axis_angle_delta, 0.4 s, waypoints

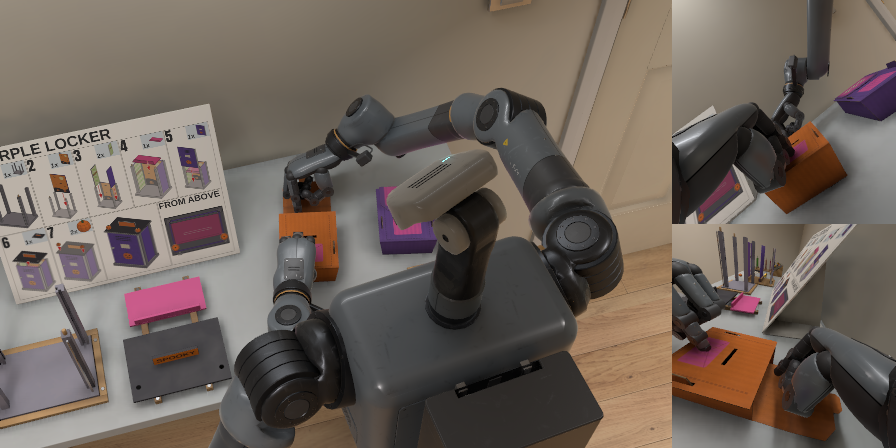R 574 30 28, -38 25 -89, 38 92 9, 0, tips 23 44 81, 24 55 126, 6 44 75, -13 40 67. L 459 65 59, 59 -22 -78, -73 27 -63, 0, tips 23 -44 81, 23 -47 123, 6 -44 75, -13 -41 67. Camera -444 334 1526, 53 -19 -83, -35 -94 0

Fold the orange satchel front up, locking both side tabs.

right position: 1.3 -1.5 1.6; rotation: -0.34 -0.94 -0.10 9.6; thumb: 0.0 0.0 0.0; index: -0.1 -0.8 -0.2; middle: 0.0 0.0 0.0; ring: 0.0 0.0 0.0
left position: 0.0 -0.1 -0.5; rotation: -0.05 0.28 -0.96 0.1; thumb: 0.0 0.0 0.0; index: 0.0 0.1 0.0; middle: 0.0 0.0 0.0; ring: 0.0 0.0 0.0
